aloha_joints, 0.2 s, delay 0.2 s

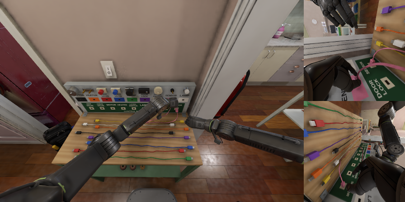R joints 56 76 -90 117 47 -6 -43, 486 -237 933, 76 -1 -65, 1 100 0, 16, tips 13 20 104, 13 59 105, 6 37 62, -8 34 56, -18 33 50. L joints 44 0 -54 76 26 -45 -52, 611 -133 959, 76 -1 -65, 1 100 0, 4, tips 13 -27 104, 13 -51 105, 5 -37 58, -8 -33 53, -18 -34 48. Torso joints 789. Base. Head 0 45. Camera 137 -3 1462, 70 0 -71, 0 -100 0
[0.772, 0.007, -0.937, 1.333, 0.445, -0.783, -0.902, 0.05, 0.013, -0.027, 0.104, 0.013, -0.051, 0.105, 0.005, -0.037, 0.058, -0.008, -0.033, 0.053, -0.018, -0.034, 0.048, 0.980, 1.318, -1.568, 2.036, 0.820, -0.113, -0.744, 0.19, 0.013, 0.020, 0.104, 0.013, 0.059, 0.105, 0.006, 0.037, 0.062, -0.008, 0.034, 0.056, -0.018, 0.033, 0.050, 0.789, 0.000, 0.000, 0.000, 0.000, 0.785]

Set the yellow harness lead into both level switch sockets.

[0.551, 0.110, -0.903, 1.784, 0.107, -1.068, -0.636, 0.20, 0.013, -0.020, 0.104, 0.013, -0.059, 0.105, 0.005, -0.037, 0.061, -0.008, -0.034, 0.055, -0.017, -0.033, 0.050, 0.519, 1.213, -1.068, 2.050, 0.382, -0.333, -0.353, 0.19, 0.012, 0.019, 0.105, 0.012, 0.059, 0.105, 0.006, 0.036, 0.062, -0.008, 0.034, 0.055, -0.018, 0.033, 0.050, 0.790, 0.000, 0.000, 0.000, 0.002, 0.787]
